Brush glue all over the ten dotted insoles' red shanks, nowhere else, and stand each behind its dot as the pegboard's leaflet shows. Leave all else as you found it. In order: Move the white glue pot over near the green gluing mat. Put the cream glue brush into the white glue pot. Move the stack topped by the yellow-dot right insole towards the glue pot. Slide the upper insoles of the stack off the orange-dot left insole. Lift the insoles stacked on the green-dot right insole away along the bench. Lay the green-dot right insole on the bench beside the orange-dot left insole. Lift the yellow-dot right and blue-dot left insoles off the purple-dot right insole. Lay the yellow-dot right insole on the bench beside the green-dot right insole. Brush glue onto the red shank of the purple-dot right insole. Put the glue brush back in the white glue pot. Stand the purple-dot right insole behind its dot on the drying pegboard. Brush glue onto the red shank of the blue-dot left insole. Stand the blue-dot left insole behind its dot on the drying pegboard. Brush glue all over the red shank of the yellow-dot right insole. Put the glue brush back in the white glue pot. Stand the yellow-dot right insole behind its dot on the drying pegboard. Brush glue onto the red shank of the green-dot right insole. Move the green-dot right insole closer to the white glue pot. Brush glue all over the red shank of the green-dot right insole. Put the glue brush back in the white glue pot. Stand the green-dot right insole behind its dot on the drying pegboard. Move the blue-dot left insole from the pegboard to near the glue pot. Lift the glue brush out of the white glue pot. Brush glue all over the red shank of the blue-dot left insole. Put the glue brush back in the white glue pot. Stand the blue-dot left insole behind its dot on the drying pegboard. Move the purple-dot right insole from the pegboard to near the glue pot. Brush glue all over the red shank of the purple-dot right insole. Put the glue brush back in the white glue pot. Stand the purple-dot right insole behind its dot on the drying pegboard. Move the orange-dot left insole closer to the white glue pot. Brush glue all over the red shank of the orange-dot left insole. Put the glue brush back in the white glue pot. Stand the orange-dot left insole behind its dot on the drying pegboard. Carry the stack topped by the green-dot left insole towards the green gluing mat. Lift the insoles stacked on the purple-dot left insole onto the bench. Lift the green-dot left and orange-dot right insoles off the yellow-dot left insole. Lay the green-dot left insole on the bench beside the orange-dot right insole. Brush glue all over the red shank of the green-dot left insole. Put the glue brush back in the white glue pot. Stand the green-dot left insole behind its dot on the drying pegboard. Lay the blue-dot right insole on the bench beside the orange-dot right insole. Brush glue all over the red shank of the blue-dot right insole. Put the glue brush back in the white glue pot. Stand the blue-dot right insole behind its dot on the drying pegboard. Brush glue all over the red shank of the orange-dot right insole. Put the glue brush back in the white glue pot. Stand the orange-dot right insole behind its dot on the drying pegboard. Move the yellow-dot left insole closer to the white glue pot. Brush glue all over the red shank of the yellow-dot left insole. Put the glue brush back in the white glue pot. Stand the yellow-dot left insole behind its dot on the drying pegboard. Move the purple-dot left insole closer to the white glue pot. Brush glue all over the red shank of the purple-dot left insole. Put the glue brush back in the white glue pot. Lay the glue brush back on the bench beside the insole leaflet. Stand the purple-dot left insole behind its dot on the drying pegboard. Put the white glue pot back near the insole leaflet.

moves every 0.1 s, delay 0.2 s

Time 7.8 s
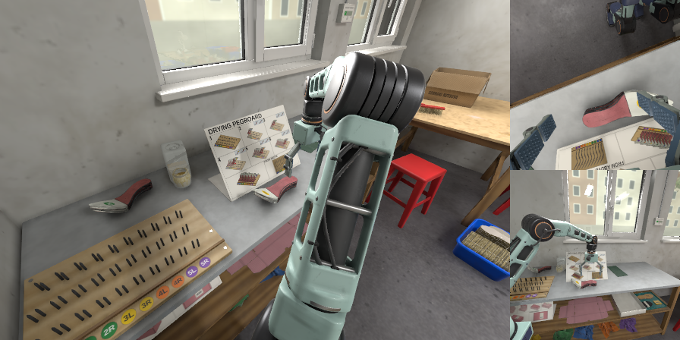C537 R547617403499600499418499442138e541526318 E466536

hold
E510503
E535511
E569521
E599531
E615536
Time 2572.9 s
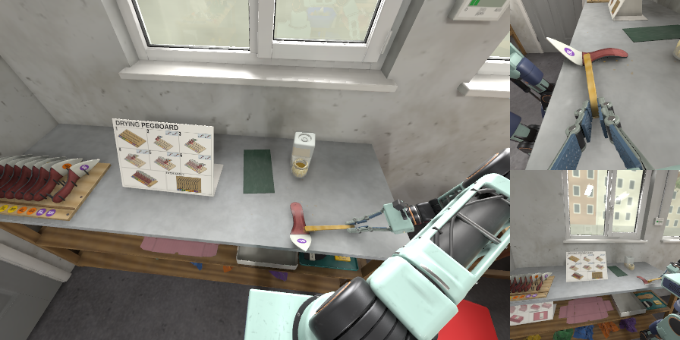C549 R597688340418557506494481598013e615575305 E506549

R502498501
R485497499
R477498499
R478500500
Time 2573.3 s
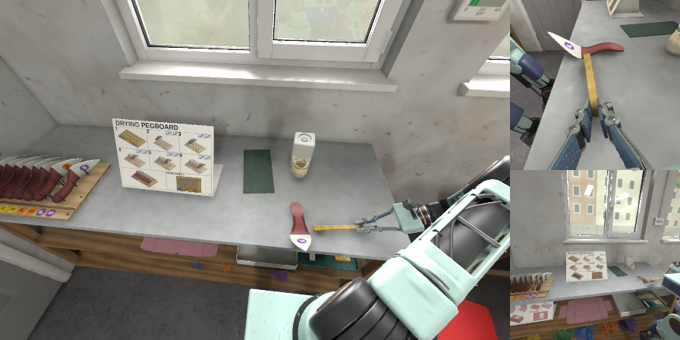C549 R604688340419558506494481598013e616578304 E506549

R488502500
R500502500
R511502500500500500500
R518501500500500499500
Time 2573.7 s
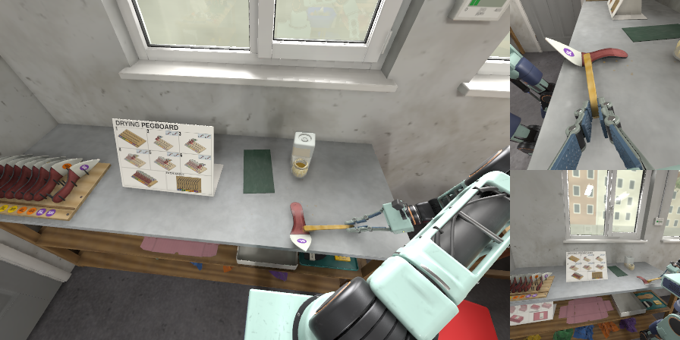C549 R596688340419558506494481598013e615573305 E506549

R522500500
R519499501
R502498500
R486497500
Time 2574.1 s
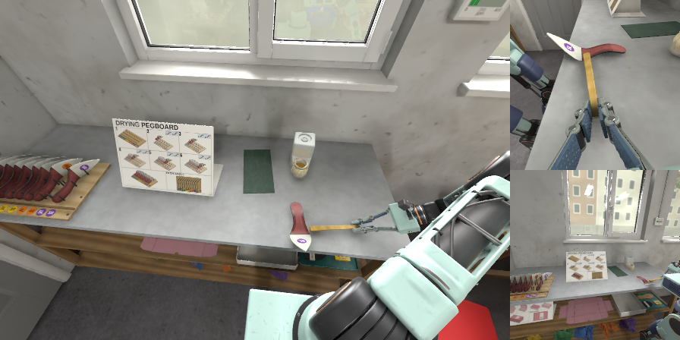C549 R602688340419559506494481598013e616577305 E506549

R477498500
R478500499500500499500
R488502499
R499502500
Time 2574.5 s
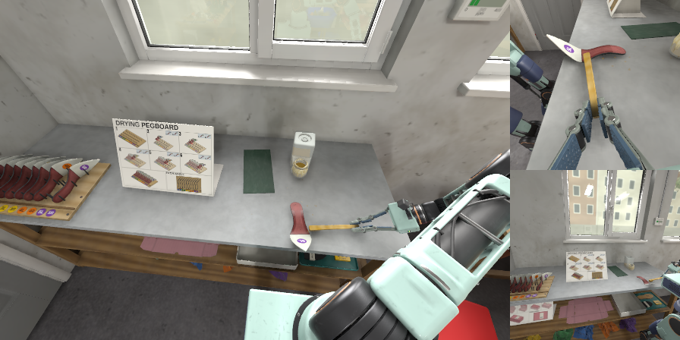C549 R600687340419559506494481598013e615574305 E506549

R511501501500500500500
R518501500500500499500
R522501500
R519500501
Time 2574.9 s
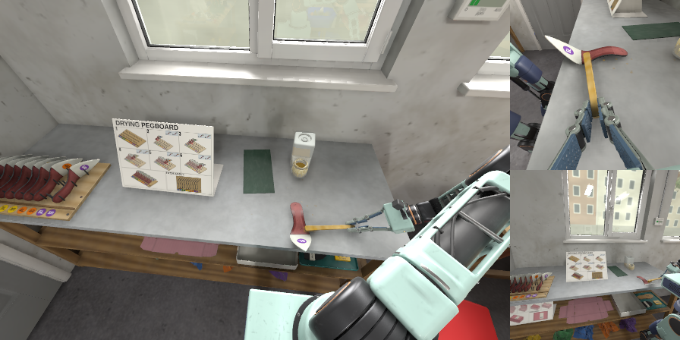C549 R597688340420560506494481598013e615573305 E506549

R503498501
R485497500
R477498500
R478500499
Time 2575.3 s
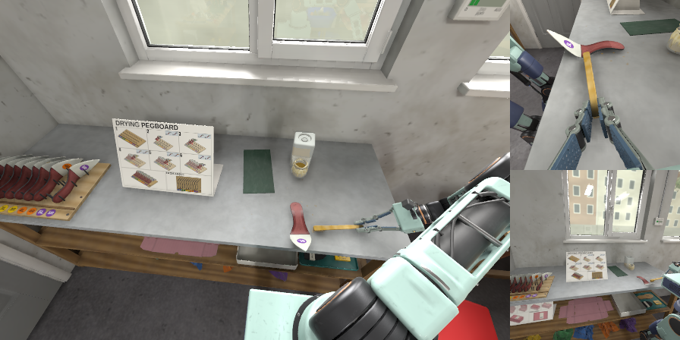C549 R604688340420560506494481598013e616576304 E506549

R488502499500500499500
R500502500
R511501500
R518500500
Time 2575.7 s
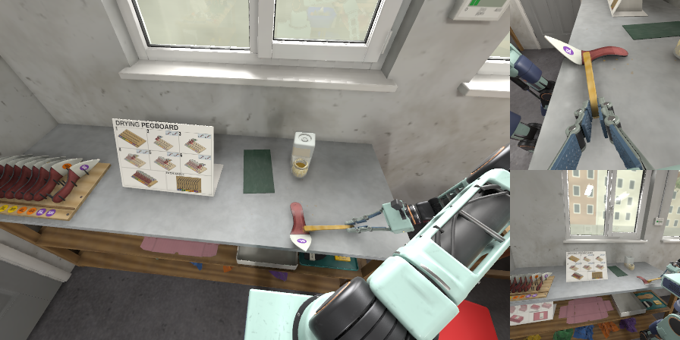C549 R596688340421561507494481598013e614571305 E506549

R521500500500501499500
R519500501
R503498501
R486497500
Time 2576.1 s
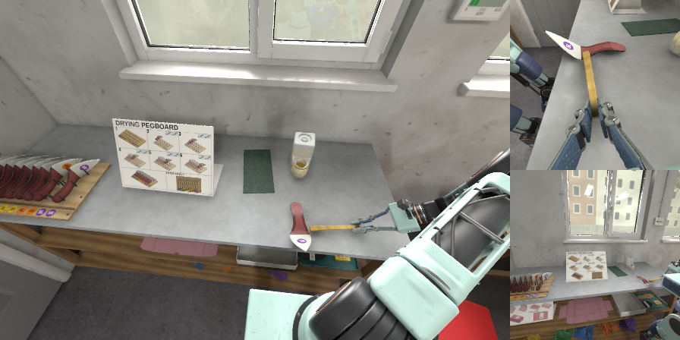C549 R602688340421561507494481598013e615574305 E506549

R477498500
R477500499
R487502499
R500502500
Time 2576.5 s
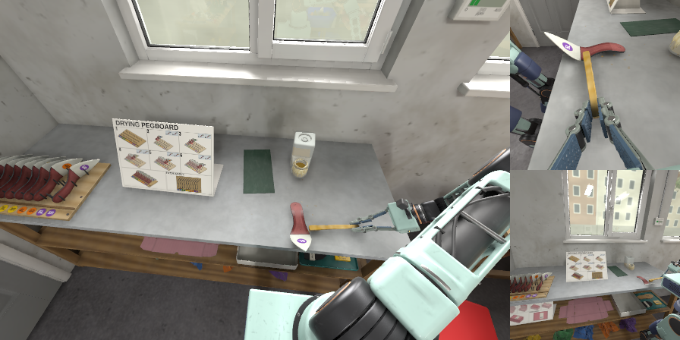C549 R599687340422562507495481598013e614571305 E506549

R511501501500500499500
R518500500
R522501498
R519500500
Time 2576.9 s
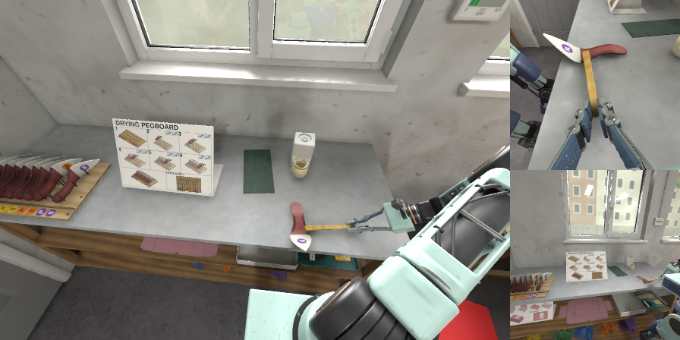C549 R597688340422562507494481598013e614571305 E506549

R500492516502500500500
R480484534
R472486544487500499500
R473492545473500498500
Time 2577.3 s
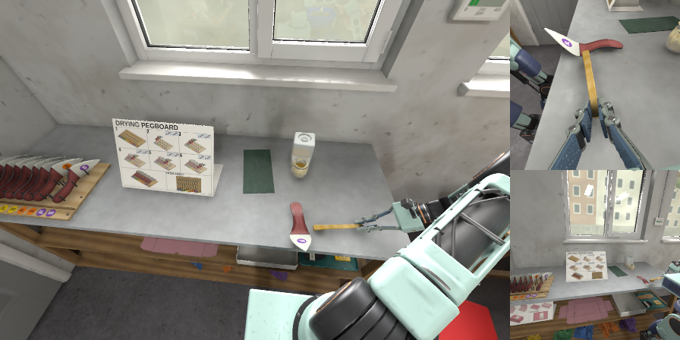C549 R603687343422562508494480598013e614573305 E506549

R482498529479500499500
R494500508
R501499499500501501500
hold
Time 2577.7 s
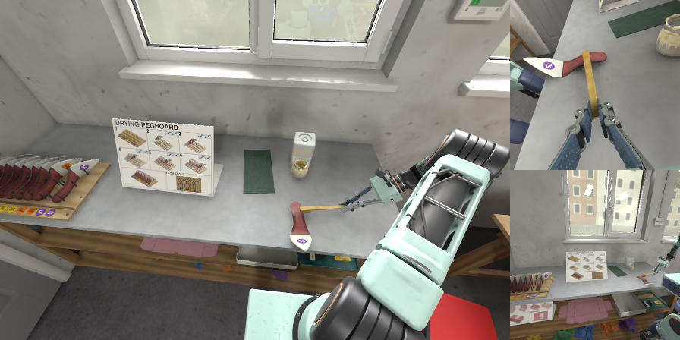C549 R593683358424564490493506600013e603576319 E506549

hold
hold
hold
hold
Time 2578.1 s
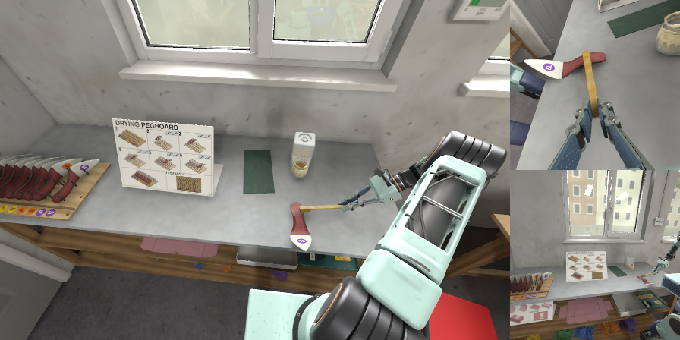C549 R593683359423564491494506600013e603576319 E506549

hold
hold
hold
hold
